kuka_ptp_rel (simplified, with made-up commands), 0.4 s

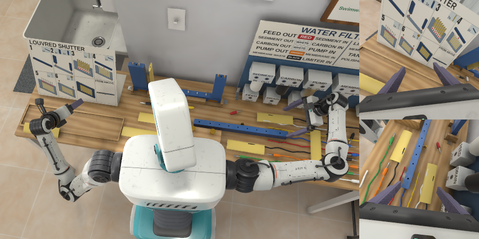R joints 66 83 -72 72 -64 88 72, 395 -513 849, 2 45 -89, 100 6 6, 124. L joints -11 32 57 126 63 -98 17, 376 498 914, 70 -6 -71, 34 -85 41, 96. Torso joints 306. Base. Camera -210 -33 2106, 42 2 -91, 7 -100 0

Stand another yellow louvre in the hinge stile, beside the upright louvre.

R: PTP_REL {A1 2.36, A2 -3.44, A3 -2.16, A4 -7.86, A5 -1.41, A6 1.87, A7 1.82}
L: PTP_REL {A1 0.03, A2 0.07, A3 0.03, A4 0.04, A5 0.05, A6 -0.07, A7 0.08}
